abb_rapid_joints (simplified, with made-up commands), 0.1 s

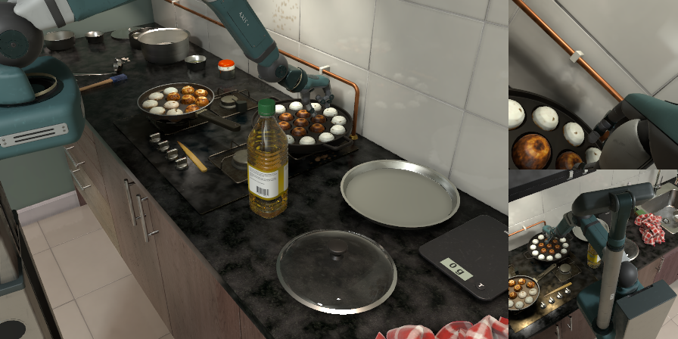R joints -6 68 78 -20 0, 780 93 97, 29 3 -96, 95 10 29, 19, tips 15 23 125, 15 71 125, 6 43 74. Torso joints 871. Base. Camera 95 -955 708, 35 76 -55, 90 -43 -3
MoveAbsJ [-6.2,68.5,77.9,-20.1,-0.1], v10, fine, tool0;
g_MoveTo 18.8;
Set_thumb [15.1,23.3,124.5];
Set_index [15.0,70.8,125.1];
Set_middle [6.3,43.4,74.4];
Set_torso [870.7];
Set_base [0.0,0.0,0.0];

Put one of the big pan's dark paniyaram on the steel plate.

MoveAbsJ [-6.2,69.8,76.9,-20.4,0.0], v60, fine, tool0;
g_MoveTo 18.9;
Set_thumb [15.0,23.4,124.4];
Set_index [14.7,70.8,125.1];
Set_middle [6.2,43.5,74.6];
Set_base [-0.1,0.0,0.0];
